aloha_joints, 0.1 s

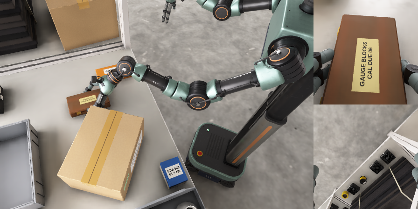R joints 57 0 59 0 -116 -90, 657 -237 1162, 0 0 -100, 0 100 0, 126, tips 0 -75 146, 12 74 147, -12 74 147. L joints 44 17 64 -18 -69 129, 738 507 1159, 53 55 -65, 72 -69 0, 84, tips 0 52 145, 12 -49 147, -12 -49 146. Torso joints 887. Camera 292 900 1958, 18 -52 -83, -91 -40 5
[0.771, 0.291, 1.120, -0.316, -1.207, 2.254, 0.67, 0.000, 0.052, 0.145, 0.012, -0.049, 0.147, -0.012, -0.049, 0.146, 0.998, 0.000, 1.026, -0.002, -2.023, -1.571, 1.00, 0.000, -0.075, 0.146, 0.012, 0.074, 0.147, -0.012, 0.074, 0.147, 0.887]

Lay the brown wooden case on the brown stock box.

[0.771, 0.292, 1.127, -0.315, -1.214, 2.252, 0.55, 0.000, 0.025, 0.143, 0.012, -0.027, 0.145, -0.012, -0.028, 0.145, 0.997, 0.000, 1.027, -0.002, -2.023, -1.571, 1.00, 0.000, -0.075, 0.146, 0.012, 0.074, 0.147, -0.012, 0.074, 0.147, 0.887]
